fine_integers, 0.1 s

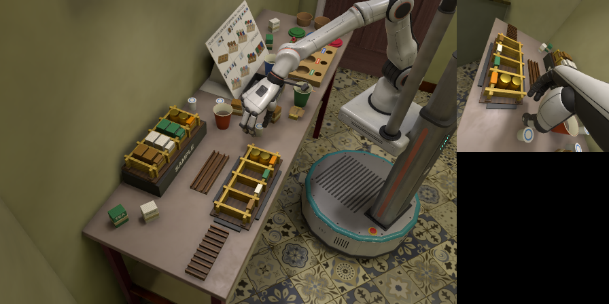R 256 631 113, 1 0 -100, 5 100 0, 45, tips 21 33 176, 34 100 178, 8 100 178, -14 57 91, -30 56 82. Base. Camera -486 1440 1188, 50 -44 -75, -65 -76 1
25583,63073,11271,783,31299,-33,4537,2104,3329,17628,3385,10018,17799,849,9973,17761,-1370,5725,9105,-3036,5560,8215,0,0,0

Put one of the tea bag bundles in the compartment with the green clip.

29246,58960,11593,1604,31324,-157,4552,2119,3380,17631,3382,10026,17796,846,9981,17757,-1374,5722,9323,-2995,5590,8475,-3,13,0
